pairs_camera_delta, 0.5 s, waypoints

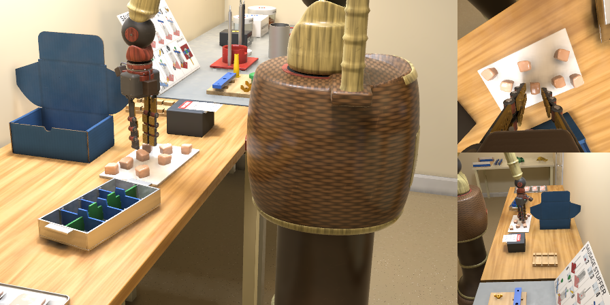R -222 -35 1814, -1 94 35, -68 25 -69, 35. Camera 673, 1 -94 -35

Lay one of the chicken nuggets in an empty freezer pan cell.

position x=-2 y=+19 z=+2 rotation rx=+0.1 ry=+2.2 rz=+1.0
